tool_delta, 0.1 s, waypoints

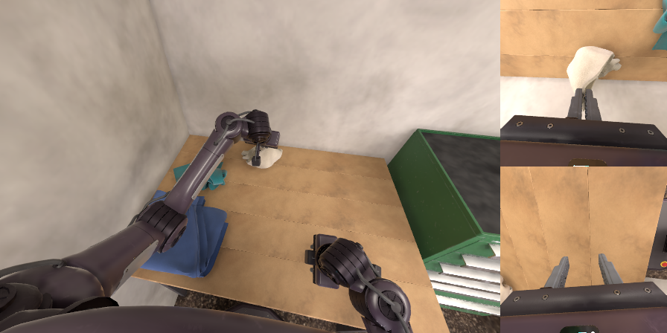R 185 590 165, 4 95 29, -14 30 -94, 50. L 54 491 537, 17 82 55, -96 1 28, 5. Base. Head 9 49. Camera 1475, 0 75 66, 100 0 0

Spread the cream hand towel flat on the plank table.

R500499501500500500500 L491486469501499501495 B500500500 E499499
